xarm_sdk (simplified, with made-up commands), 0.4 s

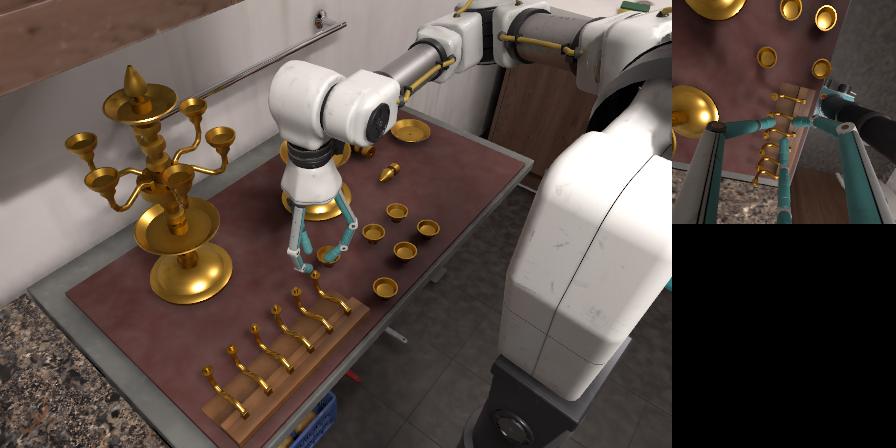R 382 -1 177, -1 0 -100, -98 20 1, 29, tips 0 -21 199, 18 10 199, -19 11 199. Base. Camera -21 364 791, 50 -51 -70, -71 -70 1
arm.set_servo_cartesian([381.6, -1.0, 177.2, 179.5, -0.2, -101.7])
arm.set_gripper_position(142)
arm.move_thumb(0.0, -21.3, 199.1)
arm.move_index(17.6, 10.0, 199.2)
arm.move_middle(-18.6, 10.8, 198.8)
base.move(0.0, 0.0, 0.0)

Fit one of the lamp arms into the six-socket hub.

arm.set_servo_cartesian([411.4, -25.4, 115.2, 180.0, 0.1, -142.4])
arm.set_gripper_position(153)
arm.move_thumb(0.0, -22.0, 199.3)
arm.move_index(18.8, 10.6, 199.5)
arm.move_middle(-19.8, 11.6, 199.2)
